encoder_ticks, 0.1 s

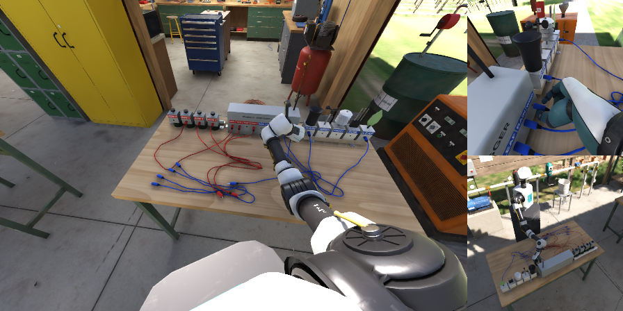R joints 34 22 59 -27 -76 129, 563 -565 68, 57 -26 -78, -50 -86 -9, 8, tips 16 31 125, 16 63 126, 6 45 63, -10 42 57, -22 41 51. Torso joints 395. Base. Head -22 48. Camera 71 -34 635, 61 -25 -75, -37 -93 0
2436,2296,2715,1744,1188,3512,8,16,31,125,16,63,126,6,45,63,-10,42,57,-22,41,51,395,0,0,2048,1798,2594

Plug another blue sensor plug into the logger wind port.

2420,2296,2730,1738,1196,3527,9,15,30,125,16,63,126,6,44,71,-10,41,62,-22,40,55,395,0,0,2048,1799,2594
